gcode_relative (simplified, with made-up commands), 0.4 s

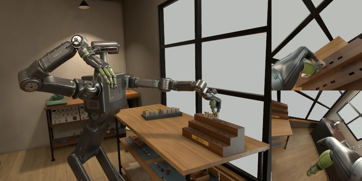R 303 -388 466, 0 0 -100, 100 0 0, 96, tips 15 -12 123, 21 106 124, 4 106 125, -13 107 122, -28 104 102. L 703 263 199, 4 5 -100, -63 -78 -7, 1, tips 17 -35 125, 17 -57 125, 7 -45 63, -10 -43 56, -22 -42 51. Base. Camera 842 -1093 566, -47 87 -15, 88 47 -6

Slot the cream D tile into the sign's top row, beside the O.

T2 G91 G1 X-1.4 Y1.4 Z-0.2 A0.0 B0.0 C0.0 S0.0
